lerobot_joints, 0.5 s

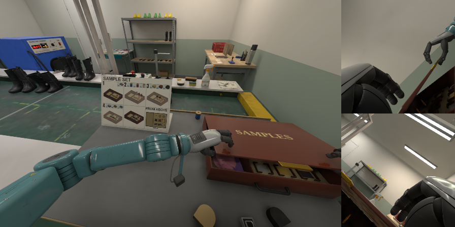R joints 131 147 -116 124 131 -31 -65, 342 -490 169, 76 13 -64, 63 12 77, 24, tips 15 27 124, 21 67 125, 4 67 125. L joints 65 18 -76 113 29 -24 32, 399 -174 161, 19 -70 -69, -18 66 -73, 40, tips 15 -20 124, 21 -74 125, 4 -74 125. Torso joints 292. Base. Head 0 37. Camera 161 0 490, 80 0 -60, 0 -100 0
{"right_j1.pos": 131.2, "right_j2.pos": 146.6, "right_j3.pos": -116.0, "right_j4.pos": 123.7, "right_j5.pos": 130.7, "right_j6.pos": -31.5, "right_j7.pos": -65.4, "right_grip.pos": 25, "right_thumb_x.pos": 14.8, "right_thumb_y.pos": 27.4, "right_thumb_z.pos": 124.4, "right_index_x.pos": 21.2, "right_index_y.pos": 66.5, "right_index_z.pos": 125.5, "right_middle_x.pos": 4.0, "right_middle_y.pos": 66.6, "right_middle_z.pos": 125.2, "left_j1.pos": 65.1, "left_j2.pos": 18.2, "left_j3.pos": -75.8, "left_j4.pos": 113.3, "left_j5.pos": 29.5, "left_j6.pos": -24.0, "left_j7.pos": 31.7, "left_grip.pos": 41, "left_thumb_x.pos": 14.8, "left_thumb_y.pos": -19.5, "left_thumb_z.pos": 124.2, "left_index_x.pos": 21.4, "left_index_y.pos": -74.0, "left_index_z.pos": 125.3, "left_middle_x.pos": 3.7, "left_middle_y.pos": -74.1, "left_middle_z.pos": 125.1, "t1.pos": 291.7, "forward.pos": 0.0, "left.pos": 0.0, "turn_left.pos": 0.0, "pan.pos": 0.1, "tilt.pos": 37.2}

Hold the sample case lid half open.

{"right_j1.pos": 131.1, "right_j2.pos": 146.5, "right_j3.pos": -115.9, "right_j4.pos": 123.7, "right_j5.pos": 130.8, "right_j6.pos": -31.5, "right_j7.pos": -65.3, "right_grip.pos": 23, "right_thumb_x.pos": 14.6, "right_thumb_y.pos": 29.1, "right_thumb_z.pos": 124.0, "right_index_x.pos": 21.2, "right_index_y.pos": 66.9, "right_index_z.pos": 125.2, "right_middle_x.pos": 4.0, "right_middle_y.pos": 66.8, "right_middle_z.pos": 125.3, "left_j1.pos": 65.2, "left_j2.pos": 15.6, "left_j3.pos": -75.9, "left_j4.pos": 111.0, "left_j5.pos": 29.1, "left_j6.pos": -24.3, "left_j7.pos": 31.5, "left_grip.pos": 41, "left_thumb_x.pos": 15.0, "left_thumb_y.pos": -19.2, "left_thumb_z.pos": 124.2, "left_index_x.pos": 20.6, "left_index_y.pos": -73.8, "left_index_z.pos": 125.3, "left_middle_x.pos": 3.7, "left_middle_y.pos": -74.1, "left_middle_z.pos": 125.1, "t1.pos": 291.7, "forward.pos": 0.0, "left.pos": 0.0, "turn_left.pos": 0.0, "pan.pos": 0.2, "tilt.pos": 37.1}
